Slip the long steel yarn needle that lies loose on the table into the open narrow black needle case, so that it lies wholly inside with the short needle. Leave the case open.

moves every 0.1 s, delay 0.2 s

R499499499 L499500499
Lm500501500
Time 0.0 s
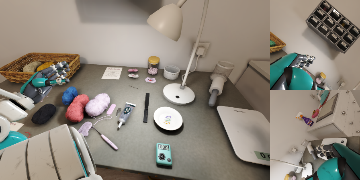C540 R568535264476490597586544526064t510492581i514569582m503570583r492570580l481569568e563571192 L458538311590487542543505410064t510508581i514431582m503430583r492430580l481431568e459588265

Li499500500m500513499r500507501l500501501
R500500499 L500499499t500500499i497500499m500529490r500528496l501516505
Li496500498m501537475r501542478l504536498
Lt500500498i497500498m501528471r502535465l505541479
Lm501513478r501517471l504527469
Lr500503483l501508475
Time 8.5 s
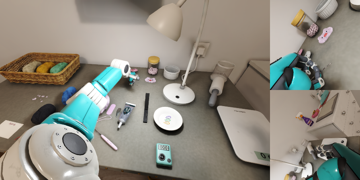C541 R568536264474490596585544528064t510492581i514569582m503570583r492570580l481569568e565572192 L495593373507600502465504406000t511475572i512467573m504471543r493473538l486473535e465560306

hold
hold
hold
L500492496500502500500
L501484494500504500500
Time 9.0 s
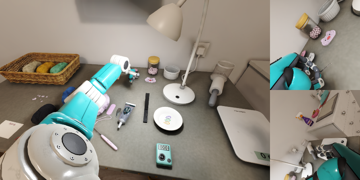C541 R568536264474490596585544528064t510492581i514569582m503570583r492570580l481569568e565572192 L495591373507600502465504406000t511475572i512467573m504471542r493472538l486473534e465559306

L501478491501509500500
L502476489501514500500
L504479484500517500500
L506485478500518500500
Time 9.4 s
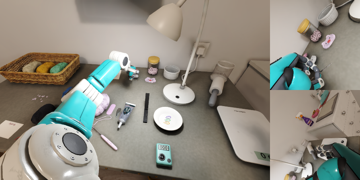C541 R568536264474490596585544528064t510492581i514569582m503570583r492570580l481569568e565572192 L495584371507600502456505410000t511475572i512467573m504471542r493472538l486473534e462556306

L507492473500518500500
L507496470500518499500
L508498469500517499500
L508499468500517500500
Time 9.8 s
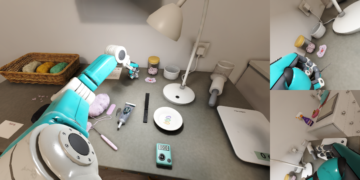C541 R568536264474490596585544528064t510492581i514569582m503570583r492570580l481569568e565572192 L499579362507600500434505425000t511475572i513467573m504471542r493472538l486473534e455556304

L509499468500518500500
L509500468500518500500
L509500468500518499500
L508499468500518499500
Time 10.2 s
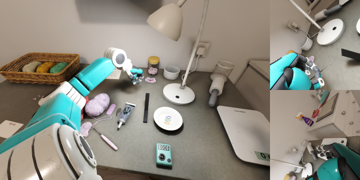C541 R568536264474490596585544528064t510492581i514569582m503570583r492570580l481569568e565572192 L503579349507600499417505444000t511475572i513467573m504471542r493472538l486473534e451558301

L508500469500517500500
L508502470500517500500
L507507473500518500500
L505512478500518500500
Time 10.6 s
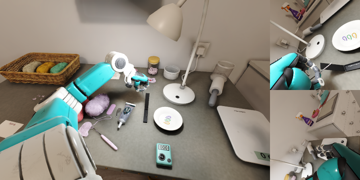C541 R568536264474490596585544528064t510492581i514569582m503570583r492570580l481569568e565572192 L507579337507600497406506467000t511475572i513467573m504471542r493472538l486473534e449560299

L504517484500516499500
L503519489500514499500
L501517493500509500500
L500513495500504500500
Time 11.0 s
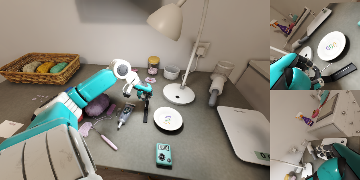C541 R568536265474490596585544528064t510492581i514569582m503570583r492570580l481569568e565572193 L509585329507600495401507491000t511475572i513467573m504471542r493472538l486473534e450564297

hold
hold
L500499499501500500500
hold
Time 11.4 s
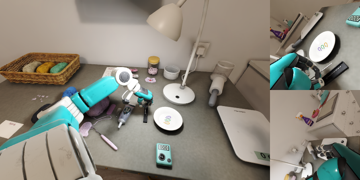C541 R568536264474490596585544528064t510492581i514569582m503570583r492570580l481569568e565572192 L510590327507600495400507497000t511475572i513467573m504471542r493472538l486473534e450565297

L499500498
L499503497
L500507495
L501512494500501500500
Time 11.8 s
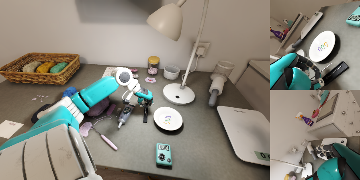C541 R568536265474490596585544528064t510492581i514569582m503570583r492570580l481569568e565572192 L510590327507600496400507497000t511475572i513467573m504471542r493472538l486473534e450565296

L501516494501501500500
L500515496
L500511497
L500506499
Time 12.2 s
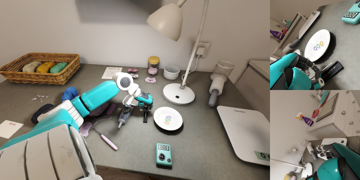C541 R568536265474490596585544528064t510492581i514569582m503570583r492570580l481569568e565572193 L510596326507600496400507498000t511475572i513467573m504471542r493472538l486473534e450568294

L500504499
hold
L499500498
hold
